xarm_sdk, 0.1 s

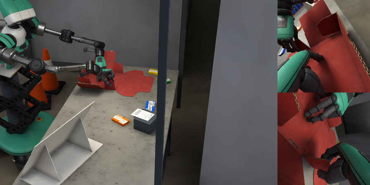R 788 -129 829, 56 -4 -83, 6 100 0, 13, tips 15 33 125, 24 62 125, 7 60 126, -10 40 67, -22 39 60. L 661 23 795, 2 -3 -100, -26 97 -3, 96, tips 15 13 122, 23 -104 125, 6 -107 125, -10 -40 66, -21 -39 60. Base. Camera 1364 -2209 2071, -16 84 -52, 98 18 0
right.set_servo_cartesian([788.5, -128.6, 829.0, -179.7, 34.4, 176.7])
right.set_gripper_position(111)
right.move_thumb(15.4, 33.3, 124.6)
right.move_index(23.7, 61.7, 125.2)
right.move_middle(6.5, 60.1, 125.7)
right.move_ring(-10.0, 40.2, 66.6)
right.move_little(-21.6, 39.2, 60.1)
left.set_servo_cartesian([660.9, 23.0, 794.8, -178.1, 0.9, -164.9])
left.set_gripper_position(850)
left.move_thumb(15.0, 12.7, 121.7)
left.move_index(23.4, -103.8, 125.0)
left.move_middle(6.3, -106.5, 125.2)
left.move_ring(-9.6, -39.8, 66.0)
left.move_little(-21.5, -38.7, 59.7)
base.move(0.0, 0.0, 0.0)

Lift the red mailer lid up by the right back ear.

right.set_servo_cartesian([791.3, -129.0, 825.5, -179.7, 34.1, 176.7])
right.set_gripper_position(31)
right.move_thumb(15.4, 38.4, 124.6)
right.move_index(23.7, 57.2, 125.2)
right.move_middle(6.5, 54.1, 125.7)
right.move_ring(-9.9, 39.7, 66.3)
right.move_little(-20.8, 38.5, 59.7)
left.set_servo_cartesian([659.7, 24.3, 774.1, -179.8, -0.1, -165.1])
left.set_gripper_position(779)
left.move_thumb(15.9, 7.8, 122.7)
left.move_index(23.9, -105.8, 124.5)
left.move_middle(6.4, -103.8, 127.2)
left.move_ring(-9.6, -39.8, 66.1)
left.move_little(-20.9, -38.6, 59.4)
base.move(0.0, 0.1, 0.0)
